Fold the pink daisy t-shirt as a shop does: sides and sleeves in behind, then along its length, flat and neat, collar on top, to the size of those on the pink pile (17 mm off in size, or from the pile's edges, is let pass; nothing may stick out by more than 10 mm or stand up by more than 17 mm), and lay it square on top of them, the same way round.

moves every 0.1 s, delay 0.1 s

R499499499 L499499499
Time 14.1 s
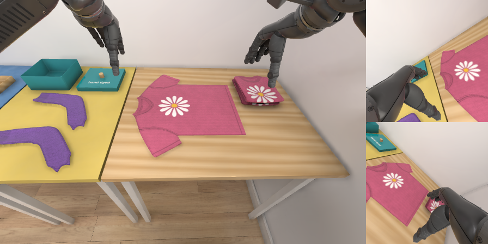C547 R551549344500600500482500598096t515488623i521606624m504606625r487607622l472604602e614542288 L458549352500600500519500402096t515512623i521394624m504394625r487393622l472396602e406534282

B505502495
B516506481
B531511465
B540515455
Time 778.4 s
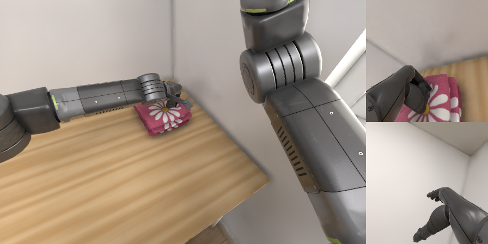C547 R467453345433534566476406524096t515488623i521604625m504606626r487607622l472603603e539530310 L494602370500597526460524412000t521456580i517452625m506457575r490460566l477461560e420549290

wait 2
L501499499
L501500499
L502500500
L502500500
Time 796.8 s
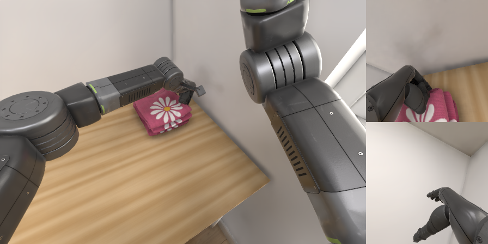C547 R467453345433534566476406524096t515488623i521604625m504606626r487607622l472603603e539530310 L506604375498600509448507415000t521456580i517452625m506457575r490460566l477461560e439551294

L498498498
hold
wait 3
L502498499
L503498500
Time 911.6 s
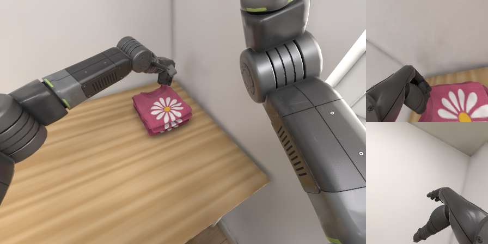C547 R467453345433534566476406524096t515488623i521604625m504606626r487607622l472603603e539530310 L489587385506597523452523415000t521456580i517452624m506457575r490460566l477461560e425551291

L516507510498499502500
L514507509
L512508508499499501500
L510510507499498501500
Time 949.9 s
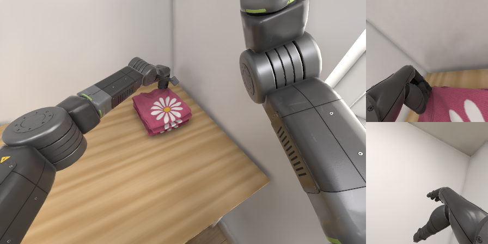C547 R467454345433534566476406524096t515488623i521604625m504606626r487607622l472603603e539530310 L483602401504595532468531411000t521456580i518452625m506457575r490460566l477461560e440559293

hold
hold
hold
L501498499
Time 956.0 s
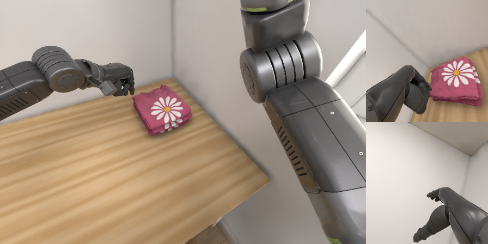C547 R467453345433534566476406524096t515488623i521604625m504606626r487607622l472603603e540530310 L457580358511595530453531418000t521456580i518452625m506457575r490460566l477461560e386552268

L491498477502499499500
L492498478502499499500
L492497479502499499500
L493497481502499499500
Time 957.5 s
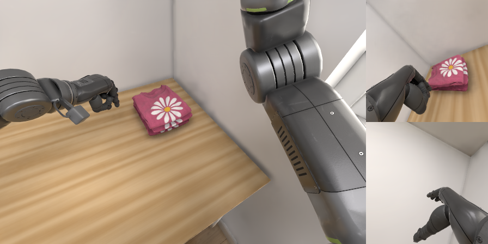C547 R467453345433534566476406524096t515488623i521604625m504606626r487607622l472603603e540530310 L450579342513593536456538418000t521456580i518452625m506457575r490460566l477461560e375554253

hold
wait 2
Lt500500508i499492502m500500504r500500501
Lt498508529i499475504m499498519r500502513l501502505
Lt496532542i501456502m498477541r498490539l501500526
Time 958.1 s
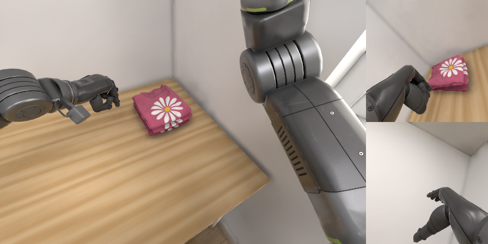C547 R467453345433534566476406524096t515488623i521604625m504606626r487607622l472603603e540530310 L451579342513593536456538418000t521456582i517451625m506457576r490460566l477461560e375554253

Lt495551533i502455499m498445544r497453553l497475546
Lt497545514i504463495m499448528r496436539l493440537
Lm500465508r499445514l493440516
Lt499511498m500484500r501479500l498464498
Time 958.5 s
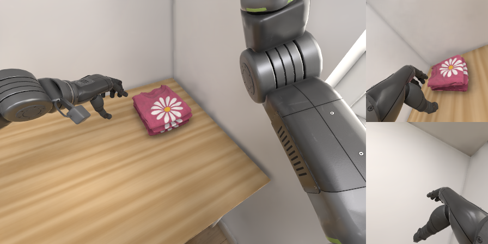C547 R467453345433534566476406524096t515488623i521604625m504606626r487607622l472603603e540530310 L451579342513593536456538418078t516501625i519405627m504411625r487420623l474437607e375554253

Lm500491500r501491498l501487495
Ll501493496
hold
L500499498500499500500
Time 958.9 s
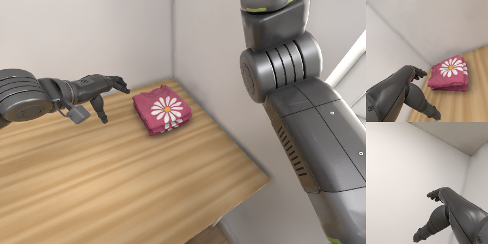C547 R467453345433534566476406524096t515488623i521604625m504606626r487607622l472603603e540530310 L451579342513593536456538418096t515512623i521398625m504394626r487394622l472400604e375554253

L497497495
L493495491500498500500
L490493488501497499500
L488493485501496499500
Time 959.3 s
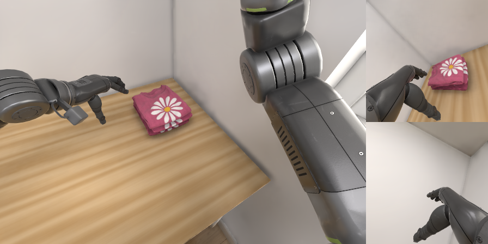C547 R467453345433534566476406524096t515488623i521604625m504606626r487607622l472603603e540530310 L449579341513593536458538418096t515512623i521398625m504394626r487393622l472398603e374554252

L486493483501496499500e490495479
L485492482501496499500
L484491481501495498500
L483492480500495498500
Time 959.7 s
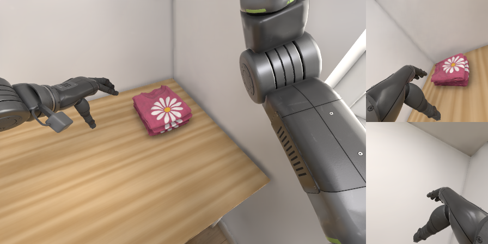C547 R467454345433534566476406524096t515488623i521604625m504606626r487607622l472603603e540530310 L444576335512592538463540416096t515512623i521398625m504394626r487393622l472398603e371553244

L483491480500495498500
L483491480501495499500
L484491481501495499500
L484492482501496499500
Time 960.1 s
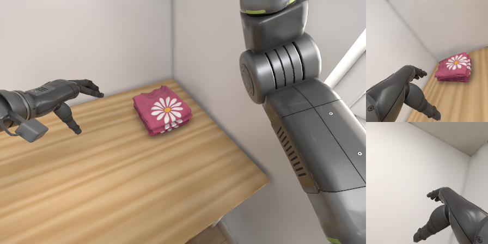C547 R467454346433534566476406524096t515488623i521604625m504606626r487607622l472603603e540531311 L437573328512591540470541414096t515512623i521398625m504394626r487393622l472398603e367552234

L486492483501496499500
L487493485501496499500
L490494487500497499500
L492495490500498499500
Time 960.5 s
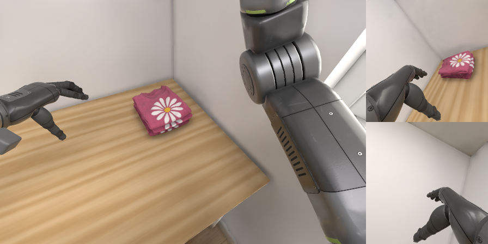C547 R467454346433534566476406524096t515488623i521604625m504606626r487607622l472603603e540531311 L431571322511590542475543413096t515512623i521398625m504394626r487393622l472398603e365551225

L497496494
hold
L501498499
hold
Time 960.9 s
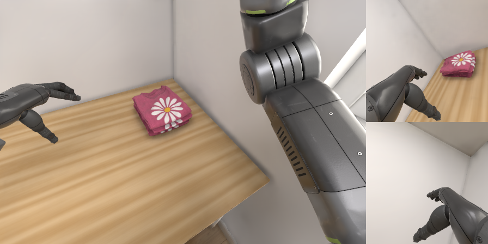C547 R467454346433534566476406524096t515488623i521604625m504606626r487607622l472603603e540531311 L428570319511590542477543413096t515512623i521398625m504394626r487393622l472398603e365551221

hold
hold
hold
hold
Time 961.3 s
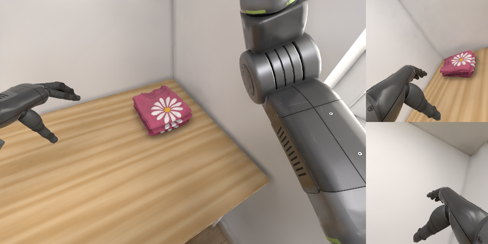C547 R467454346433534566476406524096t515488623i521604625m504606626r487607622l472603603e540531311 L428570319511590542477543413096t515512623i521398625m504394626r487393622l472398603e365551221

hold
hold
hold
hold
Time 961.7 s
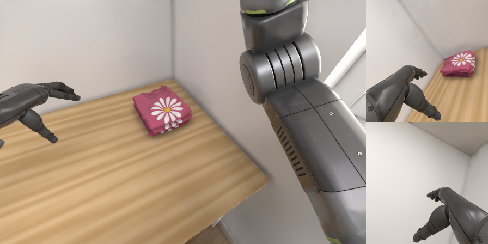C547 R467454346433534566476406524096t515488623i521604625m504606626r487607622l472603603e540531311 L428570319511590542477543413096t515512623i521398625m504394626r487393622l472398603e365551221

done
